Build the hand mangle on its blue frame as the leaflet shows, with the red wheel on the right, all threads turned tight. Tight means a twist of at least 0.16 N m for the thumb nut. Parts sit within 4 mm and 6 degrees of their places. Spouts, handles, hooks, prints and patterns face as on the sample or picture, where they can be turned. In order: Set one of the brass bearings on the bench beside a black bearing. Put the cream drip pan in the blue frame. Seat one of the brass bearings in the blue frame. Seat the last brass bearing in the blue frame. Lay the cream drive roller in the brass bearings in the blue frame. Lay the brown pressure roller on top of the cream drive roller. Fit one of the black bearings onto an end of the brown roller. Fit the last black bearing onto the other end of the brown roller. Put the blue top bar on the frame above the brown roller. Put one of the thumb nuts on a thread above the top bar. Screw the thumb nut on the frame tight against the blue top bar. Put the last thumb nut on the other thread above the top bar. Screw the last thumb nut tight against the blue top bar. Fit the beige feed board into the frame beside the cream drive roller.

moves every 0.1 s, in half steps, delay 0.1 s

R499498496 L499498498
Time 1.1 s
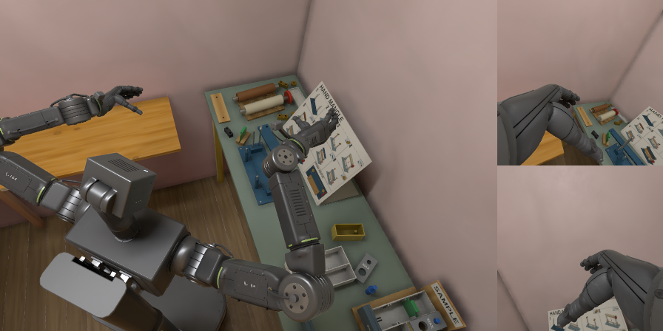C557 R546665397508533594596472501081t513490603i518589604m503590605r489590602l476588586e532680285 L415696437584551515518500402081t513510603i518411604m503411605r489410602l476412586e312692384

hold
Li501500500r500509501l500502501
Lm501500500r500536496l502520506
Li502500500m502500500r502554473l505545497
Lr502546457l506552474
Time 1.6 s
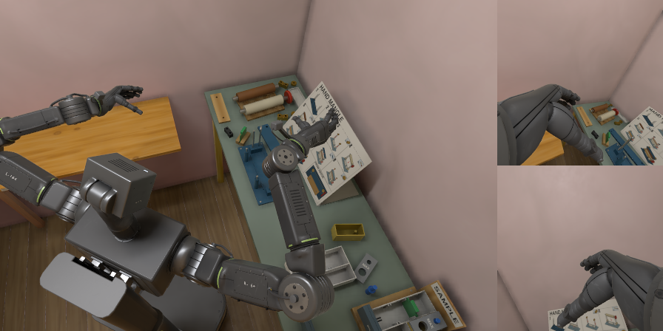C557 R546665397508533594596473501081t513490603i518589604m503590605r489590602l476588586e532680285 L415696437584552515518499402081t513510603i518411604m503411605r489422603l477417588e313692384

L499500496r502523461l504535460
hold
Ll500501486
Lr500500498l501500498
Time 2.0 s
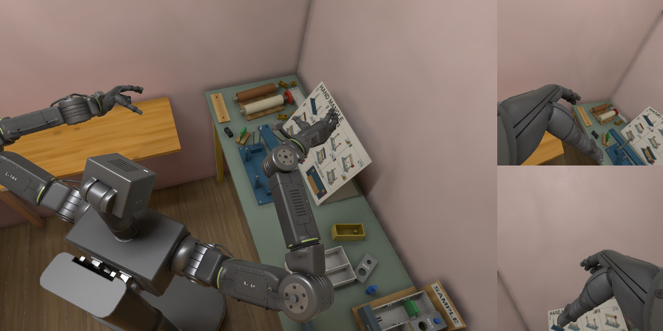C557 R546665397508533594596473501081t513490603i518589604m503590605r489590602l476588586e532680285 L415696437584552515518500402081t513511603i520411604m505411605r491467560l482468555e313692384

Lr500499497l500500498
Ri501500500r500491501l500498501 Lr500499497
Rm501500500r500464495l502480506
Ri502500500m502500500r502446473l505455497
Rr502455456l506448474
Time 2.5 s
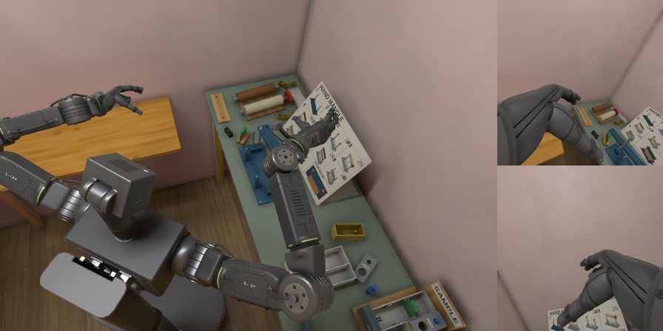C557 R546665397508533594596473501081t513490603i519589604m504590605r489568602l477577590e532680285 L415696437584552515518500402081t513511603i520411604m505411605r491466556l482468551e313692384

Rl504465460
hold
Rl500499486
Rr500500498l501500498
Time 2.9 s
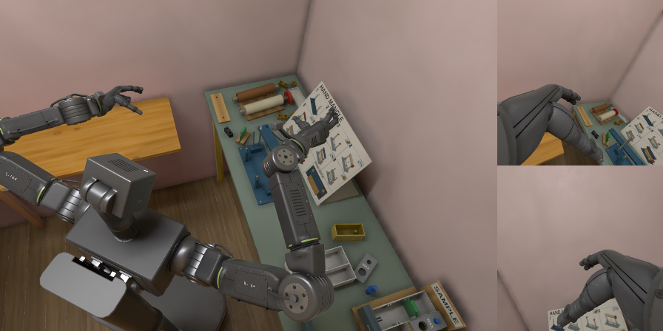C557 R546665397508533594596473501081t513489603i520589604m505590605r491533560l482532553e532680285 L415696437584552515518500402081t513511603i520411604m505411605r491466556l482468551e313692384

R499500498501500502500r500500498l500500498
R497506499503498507500l501500498
R497514499506494521500r500500498e505510496
R496524500510488537500l500500499e507516491
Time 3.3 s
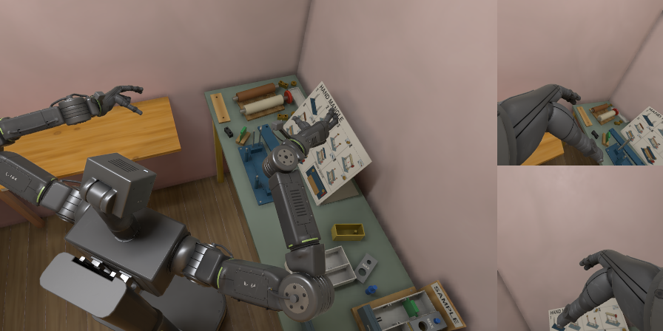C557 R546666397507533594597475502081t513489603i520589604m505590605r491533558l482532551e532680285 L415696437584552515518500402081t513511603i520411604m505411605r491466556l482468551e313692384

R492532501515482556500e510524488
R486538503522478575500r500500499e514532486
R481542505528474596500e518540485
R474540506533472616500r500501499e520548484
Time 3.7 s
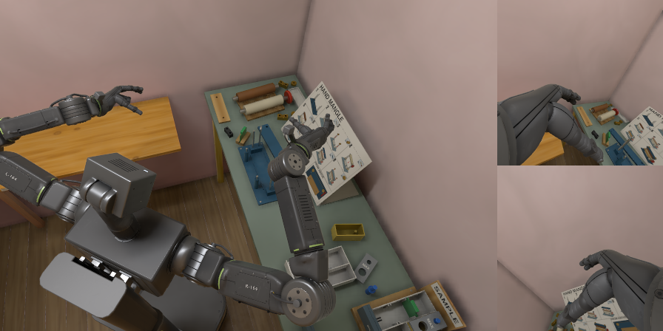C557 R544671398489523597599506510081t513489603i520589604m505590605r491533556l482532550e534684283 L415696437584552515518499402081t513511603i520411604m505411605r491466556l482468551e313692384

R469530503538468633500e522556485
R467516502545468652500e525564488
R470500501548468670500e527570492
R482486498550466687500e529578498
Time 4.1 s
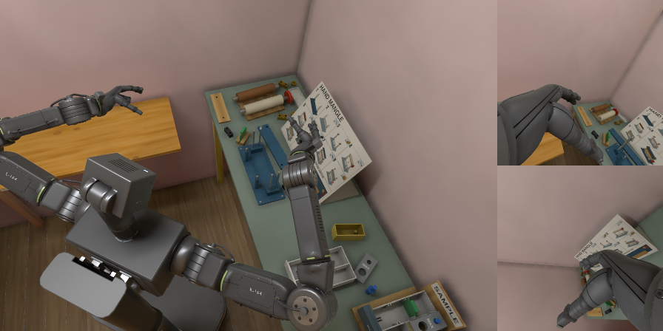C557 R539674399469484594567566534081t513489603i520589604m505590605r491534556l482532550e537692281 L415696437584552515518500402081t513511603i520411604m505411605r491466556l482468551e313692384

R499474496551466701500e530582506
R522468496549468713500e530586512
R545472500544468723500e530588523
R567488507539466731500e531592531
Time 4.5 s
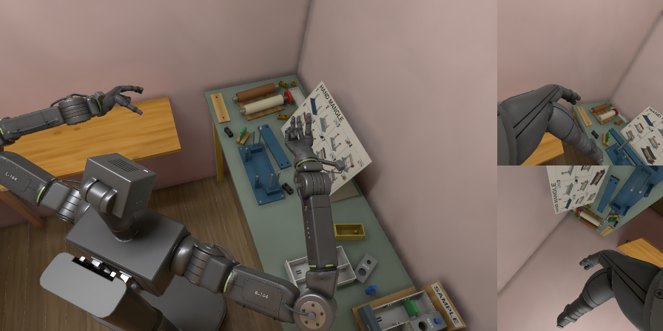C557 R540669398502438578470574560081t513489603i520589604m505590605r491534556l482532550e542704281 L415696437584552515518500402081t513511603i520411604m505411605r491466556l482468551e313692384

R582514518532464736500
R586546534525464739500
R579580549515464736500
R557610566505466731500
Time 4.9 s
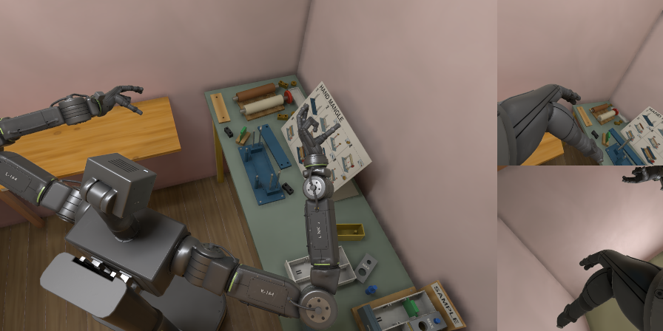C557 R555672401558467575418477553081t513489603i520589604m505590605r491534556l482532550e546717286 L415696437584552515518500402081t513511603i520411604m505411605r491466556l482468551e313692384

R527636577495468722500
R495652583484472710500
R470658580470480691500
R455658568456490666500e507534568
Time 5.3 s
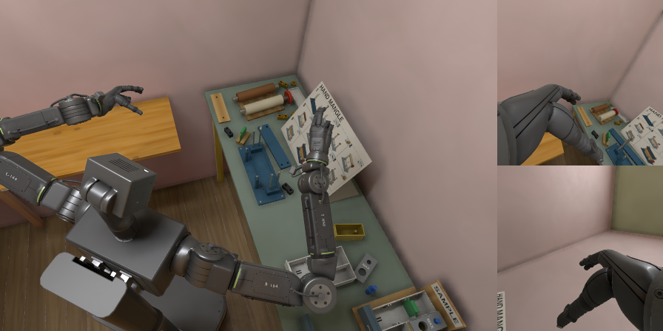C557 R560696414540537584487412545081t513489603i520589604m505590605r491534556l482532550e549728296 L415696437584552515518500402081t513511603i520411604m505411605r491466556l482468551e313692384

R450652549442496635500
R448642526432498603500
R448626505426494575500
R448608488427488556500
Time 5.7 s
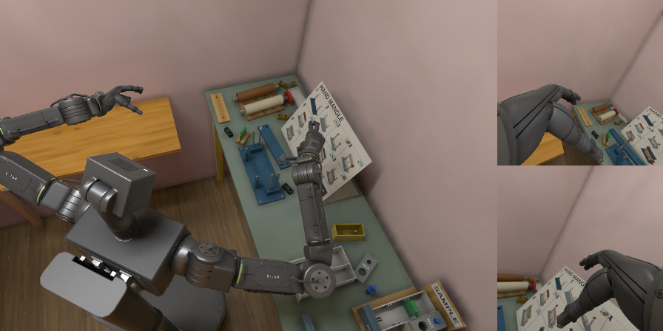C557 R551721422495574567545442568081t513489603i520589604m505590605r491534556l482532550e550733307 L415696437584552515518500402081t513511603i520411604m505411605r491466556l482468551e312692384

R448586477435484542500
R449566472446482531500
R456546474457484523500
R466528479469486514500
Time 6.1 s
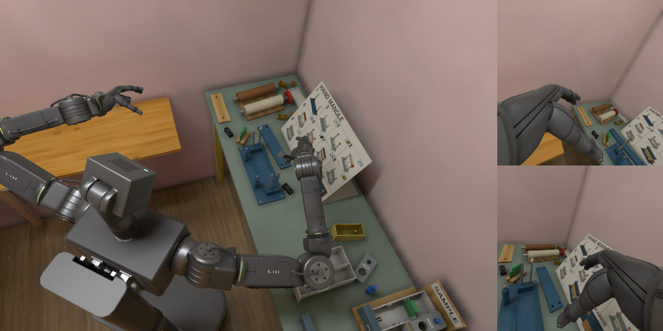C557 R544735418473588540549477584081t513489603i520589604m505590605r491534556l482532550e550734313 L415696437584552515518500402081t513511603i520411604m505411605r491466556l482468551e312692384

hold
R490506491491494504500
hold
hold
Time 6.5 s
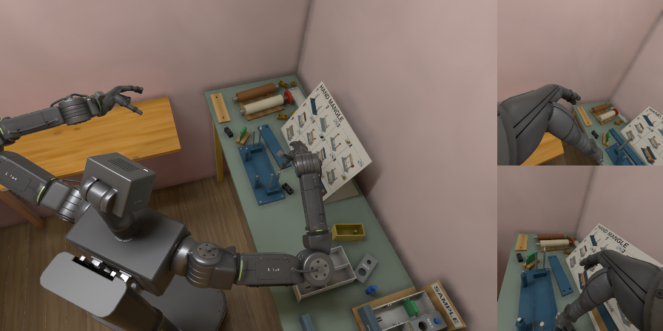C557 R539739416466590526544491589081t513489603i520589604m505590605r491534556l482532550e550734315 L415696437584552515518500402081t513511603i520411604m505411605r491466556l482468551e312692384

R499498498
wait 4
R499498496
hold
hold
hold
R499496498
R499492498e501490497 L497494499
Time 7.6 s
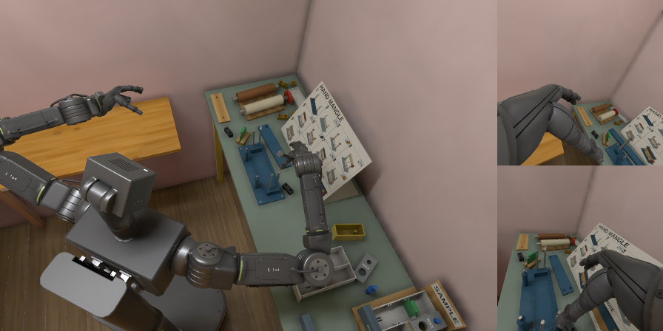C557 R539739415465590525544492590081t513489603i520589604m505590605r491534556l482532550e550734315 L415696437584552515518500402081t513511603i520411604m505411605r491466556l482468551e312692384

R497484499e502480499 L497484499e500486500
R497472499e500470500 L497472499e500472500
R497460497e500460500 L499458496e500460500
R499446496e501452502 L499446496e502448499
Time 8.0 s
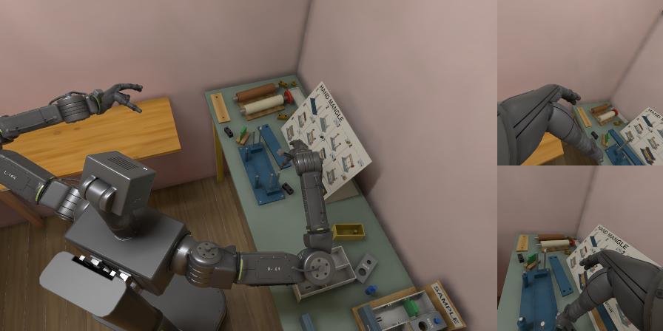C557 R539736415465590525544492590081t513489603i520589604m505590605r491534556l482532550e550731315 L415693437584552515518499402081t513511603i520411604m505411605r491466556l482468551e312690384

R499436498e500446506 L499436496e503440497
R499434498e500444506 L499434498e503438497
R499440498e500446504 L499440498e502442499
R499444498e499448503 L499446498e500444500
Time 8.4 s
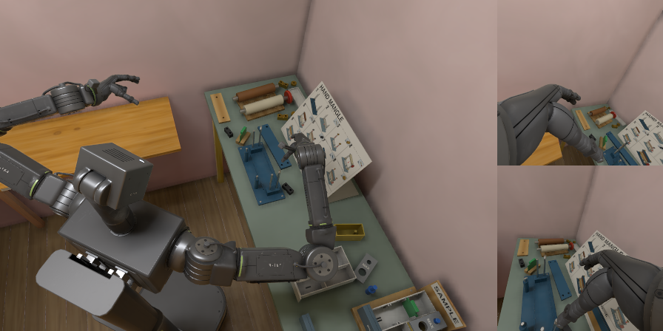C557 R539726415465590525544492590081t513489603i520589604m505590605r491534556l482532550e550723315 L415683437584551515518499402081t513511603i520411604m505411605r491466556l482468551e313682383

R499444498e501446502 L497446499e500444500
R499442498e501444502 L497444499e500444500
R499444498e501446502 L497444497e500444500
R499444498e501444502 L499442496e501442502
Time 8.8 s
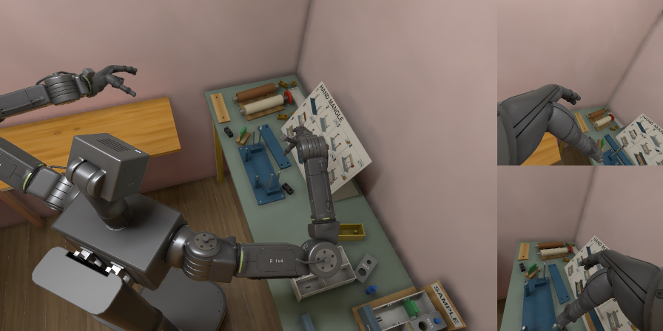C557 R539717415465590525544492590081t513489603i520589604m505590605r491534556l482532550e550714315 L415675437584552515518499402081t513511603i520411604m505411605r491466556l482468551e313673383

R499442498e501444502 L499442496e501440502
R499440496e501440502 L499440498e501440502
R497442497e500442500 L499442498e501442502
R497442497e501444502 L499442498e500442500
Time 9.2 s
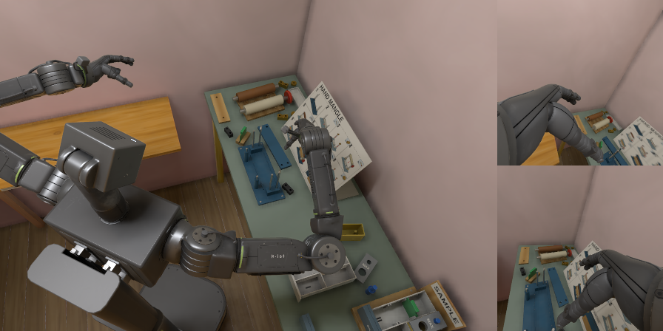C557 R539708415465590525544492590081t513489603i520589604m505590605r491534556l482532550e550705315 L415665437584552515518500402081t513511603i520411604m505411605r491466556l482468551e313664383

R499444498e501446502 L499446498e500444500
R499444498e499446503 L497446497e500444500
R499442498e499444503 L497442497e500442500
R499440498e501442502 L499440496e500440500
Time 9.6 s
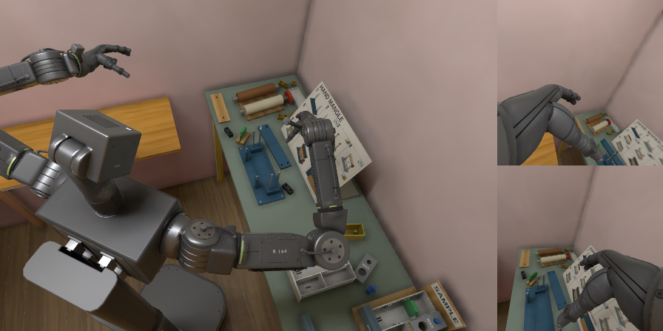C557 R539699415465590525544492590081t513489603i520589604m505590605r491534556l482532550e550696315 L415657437584552515518499402081t513511603i520411604m505411605r491466556l482468551e313655383

R499442498e501442502 L499440498e501440502
R499442498e501442502 L499442498e501442502
R499442498e501444502 L499442498e500442500
R499444496e501446502 L497444497e500444500
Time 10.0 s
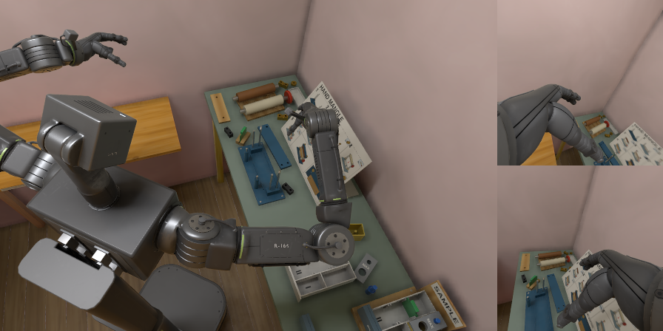C557 R539691415465590525544492590081t513489603i520589604m505590605r491534556l482532550e550687315 L415648437584552515518500402081t513511603i520411604m505411605r491466556l482468551e313646383

R497450497e499446498 L497450497e499448503
R497460497e499452496 L497462497e498456505
R497474499e500464500 L499474496
R499486498e500482500 L499486498
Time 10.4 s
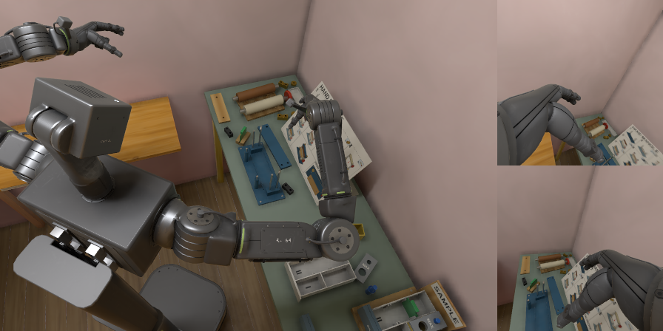C557 R539683415465590525544492590081t513489603i520589604m505590605r491534556l482532550e550678315 L415640437584552515518500402081t513511603i520411604m505411605r491466556l482468551e312637383

hold
L499496498
hold
hold
hold
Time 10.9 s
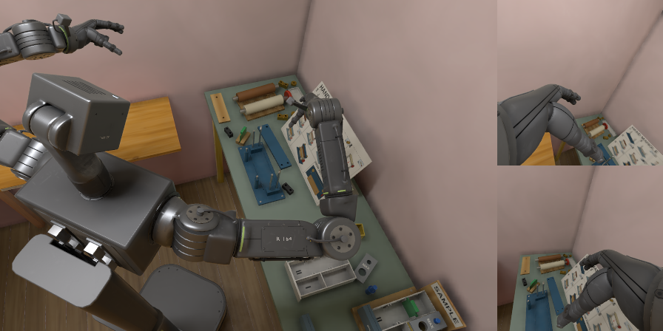C557 R539682415465590525544492590081t513489603i520589604m505590605r491534556l482532550e550676314 L415639437584552515518500402081t513511603i520411604m505411605r491466556l482468551e312635383

B501500498
B504502492
B510504484
B515506474
B520508465
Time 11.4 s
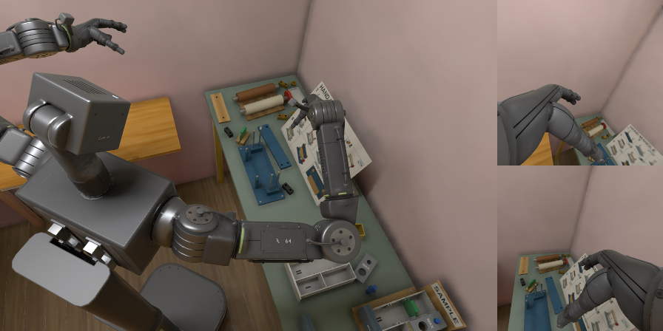C557 R542682413466590526546492588081t513489603i520589604m505590605r491534556l482532550e550676314 L418639438585551513515500401081t513511603i520411604m505411605r491466556l482468551e314635388

B525509457
B530511450
B534512443
B537513437
